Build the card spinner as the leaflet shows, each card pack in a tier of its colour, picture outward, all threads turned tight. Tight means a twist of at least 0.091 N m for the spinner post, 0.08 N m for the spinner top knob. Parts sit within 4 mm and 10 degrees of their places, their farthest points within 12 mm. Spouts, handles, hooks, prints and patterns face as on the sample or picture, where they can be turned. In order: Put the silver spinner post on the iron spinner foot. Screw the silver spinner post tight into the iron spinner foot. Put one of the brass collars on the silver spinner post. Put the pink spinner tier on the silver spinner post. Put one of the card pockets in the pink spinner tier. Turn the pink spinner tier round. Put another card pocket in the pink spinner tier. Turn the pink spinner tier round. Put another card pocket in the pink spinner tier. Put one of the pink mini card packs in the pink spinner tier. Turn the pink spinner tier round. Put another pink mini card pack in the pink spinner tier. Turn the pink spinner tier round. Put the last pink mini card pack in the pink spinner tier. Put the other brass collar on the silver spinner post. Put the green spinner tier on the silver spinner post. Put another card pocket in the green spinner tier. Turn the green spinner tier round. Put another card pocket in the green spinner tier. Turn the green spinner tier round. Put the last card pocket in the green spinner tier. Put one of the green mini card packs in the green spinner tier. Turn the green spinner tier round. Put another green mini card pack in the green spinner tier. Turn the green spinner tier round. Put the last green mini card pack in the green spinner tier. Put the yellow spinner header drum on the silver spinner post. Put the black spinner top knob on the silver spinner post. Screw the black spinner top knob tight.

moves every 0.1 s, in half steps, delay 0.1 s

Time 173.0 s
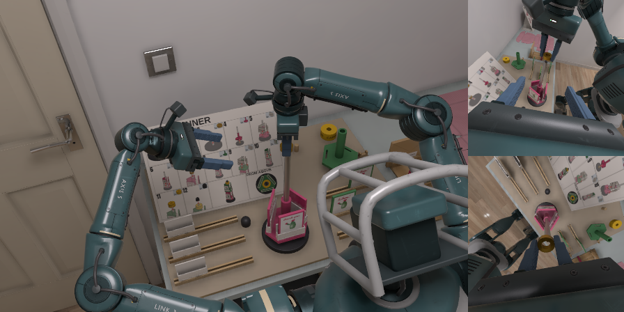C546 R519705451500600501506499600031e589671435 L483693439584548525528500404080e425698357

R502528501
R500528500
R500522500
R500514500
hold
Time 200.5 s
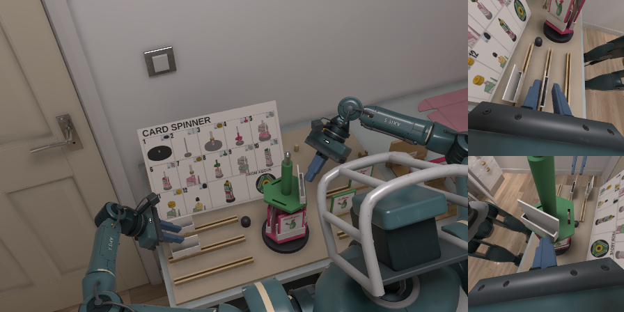C546 R534744459450570450430500571000e629714449 L446771435568570520528500404025e422716351

R461502526500474500500
R466502517500480500500
R477502508500486500500
hold
hold
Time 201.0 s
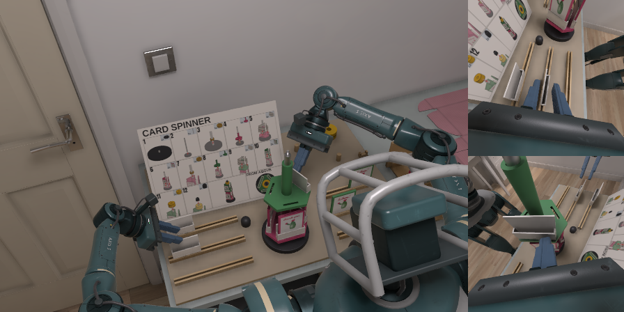C546 R527745464460570441417500556000e609714452 L446771435568571520528500404025e422716351

hold
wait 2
R506496508 L502510501
R516490515500502500500 L504522501
R529484515500512500500 L508538500500498500500
R536480506500524500500 L510548501
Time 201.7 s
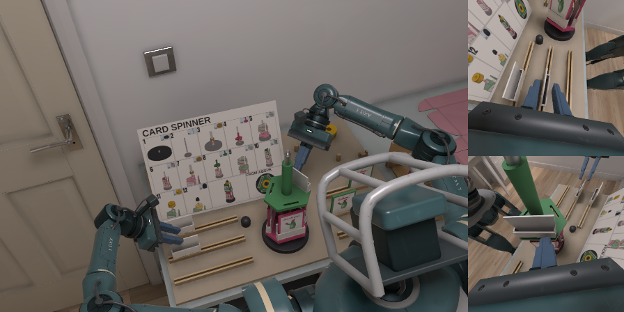C546 R528744465460570442418500557000e609714452 L446773435568571520528500404025e422717352

R535480494499534502500e588490491 L510542501
R530484484499536504500 L506528502500500500475
R525486478497536503500 L502514501
R525486480497538503500
R525488480498538501500 L500502500
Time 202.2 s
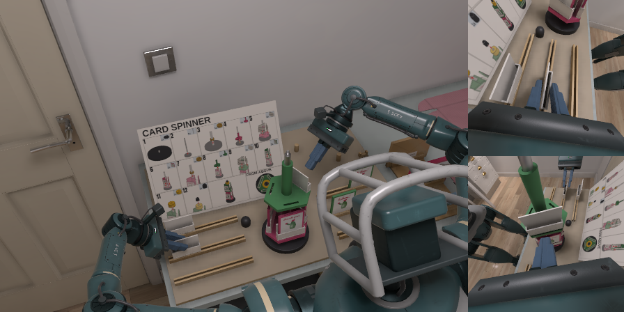C546 R536739463443569455438499578000e630712449 L448782436568570520529500404014e423720353

R527488479498536501500
R527488466496534505500
R525488451496532507500
R518494432496522507500
R511498422496510507500
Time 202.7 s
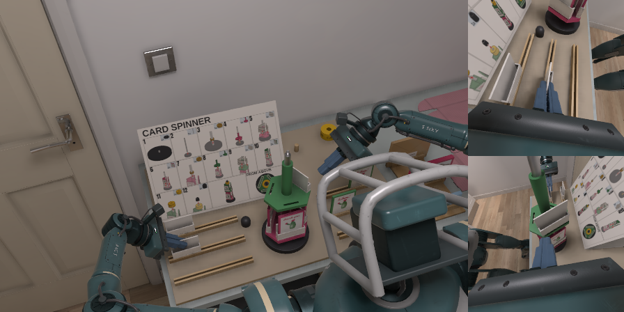C546 R543736455429566475467500594000e650711440 L448782436568570520529500404002e423720353

R505500435498502508500e532496476
R504500457498500506500e522496483
R502500480
hold
hold
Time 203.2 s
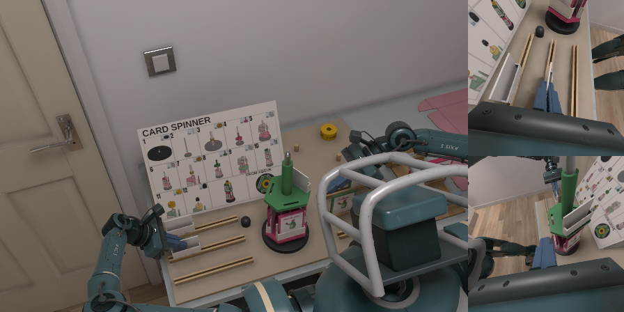C546 R545736441424562478472500596000e658711434 L448782435568570520529500404002e423720353

hold
hold
L500488500
L502470501
L504442501
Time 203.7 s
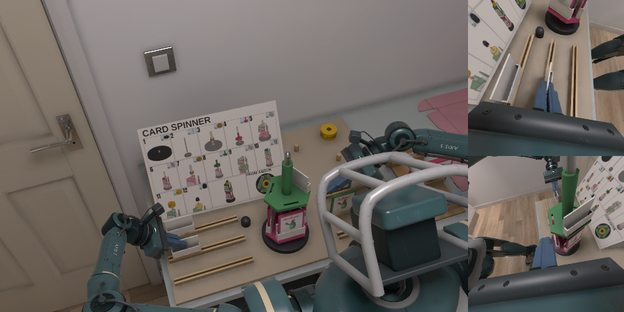C546 R545736441425562478472500596000e658711434 L448781435568571520529500404002e423720353

L510420501
L534416499500502500500
Re500502500 L561420499e499474489
L580428499500504500500e500476494
L588432499500504500500e501480498
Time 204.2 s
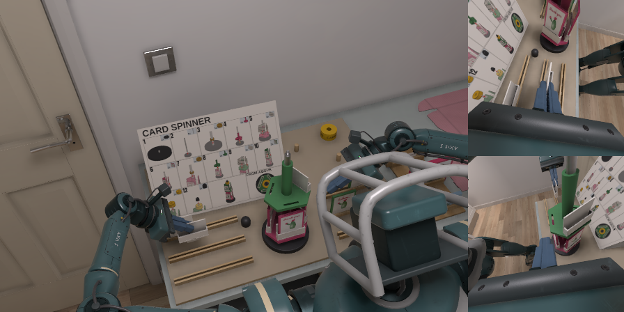C546 R545736441425562478472500596000e658711434 L457761436568571520528500404002e422714349

L590434499501504498500e502484509
L589432501501506498500e503480518
L588434499e505476525
L588434499500504500500
L590436499501504498500
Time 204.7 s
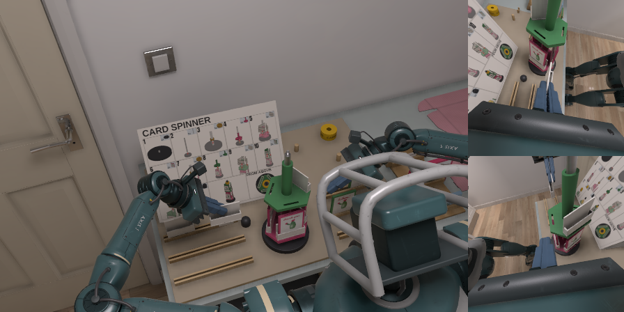C546 R545736441425562478472500596000e658711434 L481743435568571517524500403002e423709352

L589440501501504498500
L584454506501504498500
L578470511
L573486513e519476547
L572494517500500500500e521474548
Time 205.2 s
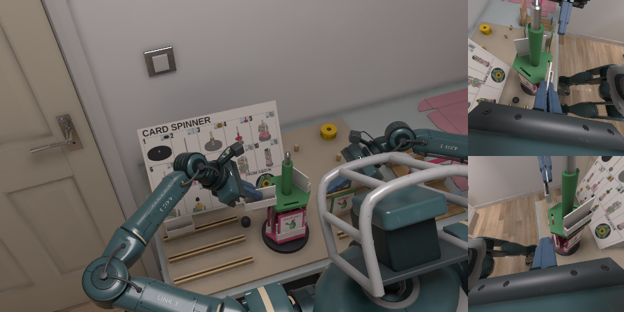C546 R545736441425562478472500596000e658711434 L504731437569571515521500402002e426702363

L570500519
L566504517
L552504515
L536502511
L517500505
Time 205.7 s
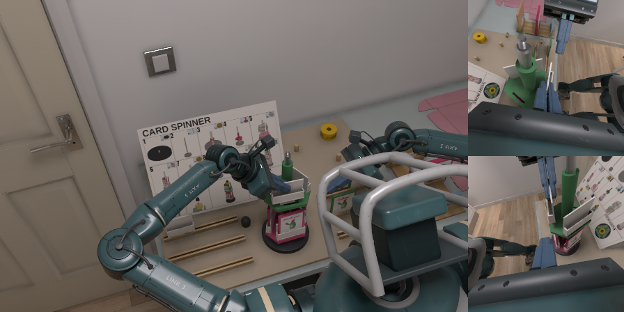C546 R545736441425562478472500596000e658711434 L520731441569571515521500402002e432697375

hold
L500500500
hold
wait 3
L500506500
L500512500
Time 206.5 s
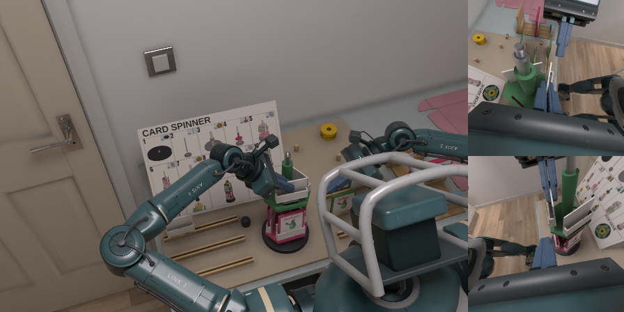C546 R545736441425562478472500596000e658711434 L522731441569571515521500402002e433697377

L500516500
L500518500
L500520500
L500518500
L500510500
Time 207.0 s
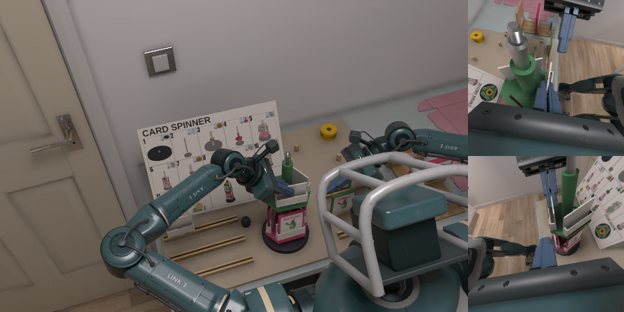C546 R545736441425562478472500596000e658711434 L522736441569571515521500402002e432699377

L500504500
hold
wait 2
L500500500500500500511
hold
hold
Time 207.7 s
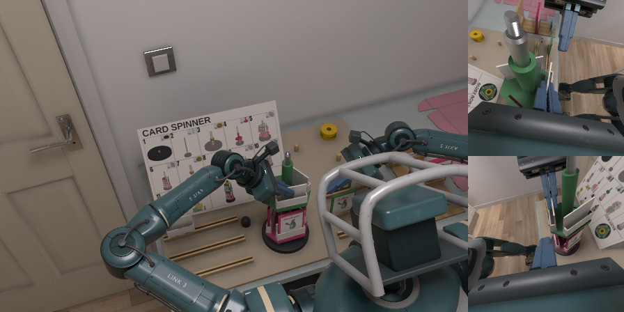C546 R545736441425562478472500596000e658711434 L522737441569571515521500402003e432700378

hold
L496494499
L492482498
L478466496
L459454492
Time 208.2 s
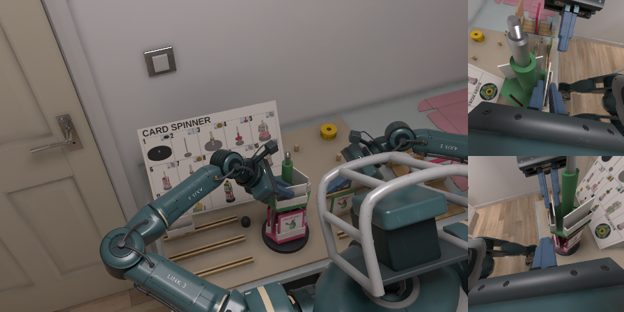C546 R545736441425562478472500596000e658711434 L521735441569571515521500402013e432699377

R495502494 L434462491e481496457
R485506487501498496500 L411490490e476510447
R469512478502494492500 L400520500e477524451
R454522466503492488500 L399548512500498500500
R444528463503490488500 L403562519500496500512
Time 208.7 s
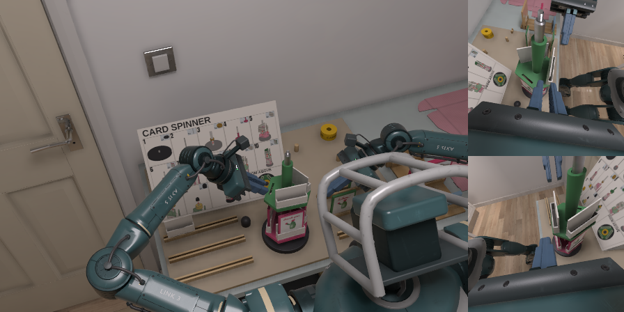C546 R542737438427564477470500595000e655710437 L502730440569571516522500402013e427701366

R445528467505490489500 L403566519
R459526490505494491500 L403564519499498502500
R481522522 L404564522499496502500
R505516541499496498500 L406564522
R522506544500492500500e511510497 L404566522500496500500e503518509
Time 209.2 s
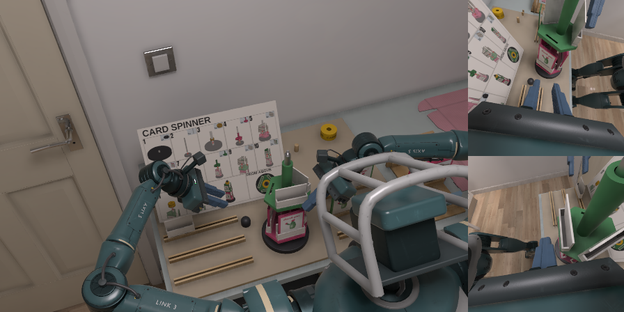C546 R530744434434571475464500593000e641709445 L476747445569571517524500403025e424710361

R527500543500486500500 L404564522500496500500
R524500545500480500500 L403564519499496502500
R517502547500474500500 L409562519
R509502548500472500500 L417556519499496502500
R498500548502472501500 L435544516
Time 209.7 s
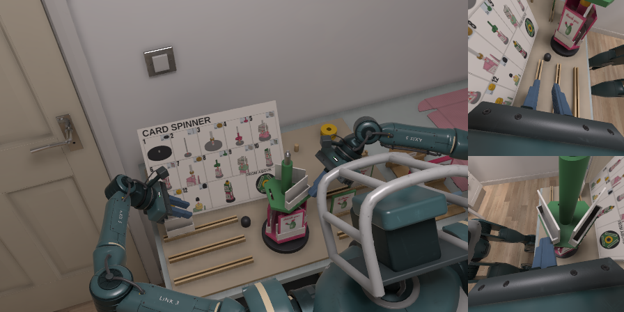C546 R536745446439571464450500586000e641712445 L450764450568571519527500404025e425716366

R490500547502472501500 L455530510
R483500545500474500500 L475516505
R475500541500474500500
R469502535501472498500
R462502528502472499500
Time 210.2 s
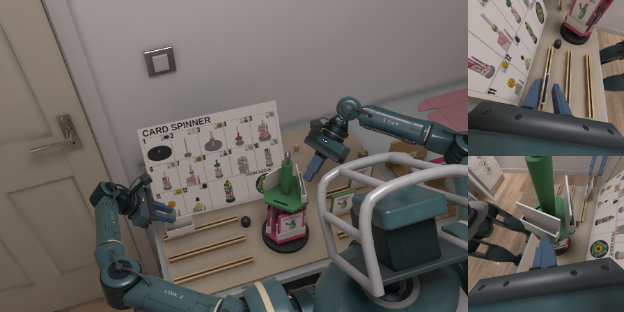C546 R533745459450570450429500571000e626714450 L440772453568571520528500404025e428719372

R462502522502476501500
R469502514500482500500
R479502508500490500500
hold
R498500501
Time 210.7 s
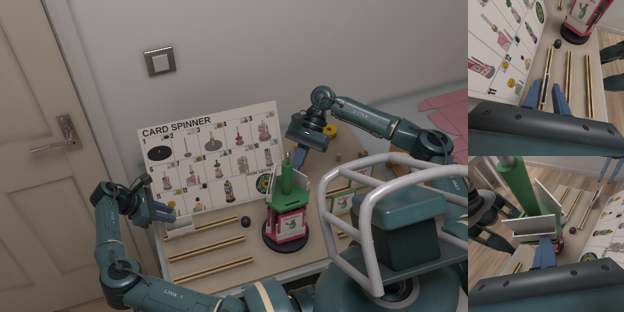C546 R525745464461570441417500555000e606714452 L440772453568571520528500404025e428719372

hold
hold
hold
hold
R507496506 L502510501
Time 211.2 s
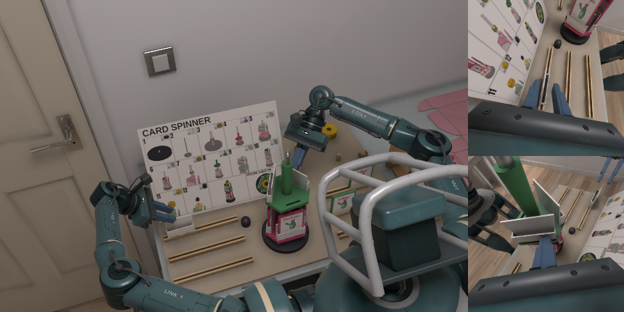C546 R525745464461570441417500556000e606714452 L440771453568571520528500404025e428719372

R514492515 L504522501
R526484516500508500500 L510538503
R535480510500518500500 L512548503500498500500
R534482499499528502500e578490496 L510542503
R527486487499532502500 L508528502500498500475
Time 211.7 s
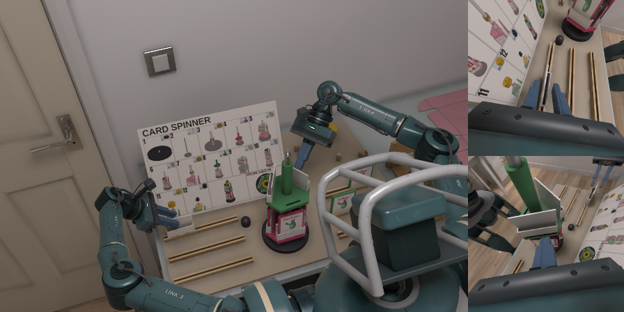C546 R530742467457571444421500561000e612713452 L442779453568571520529500404025e428722373

R525488480498534501500 L504514501
R525490480497534503500
R524488482497532503500
R525488480498532501500
R525488480498534501500
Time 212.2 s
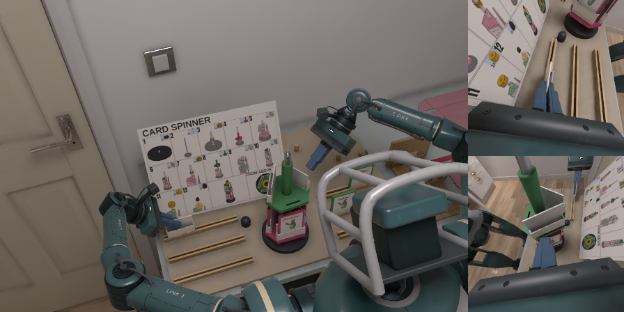C546 R537739463440569459443500582000e633712448 L443783453568571521529500404002e429723373

R526490476497532503500
R526490462496530505500
R523492444498526506500
R516494432498516508500
R509498428495506509500
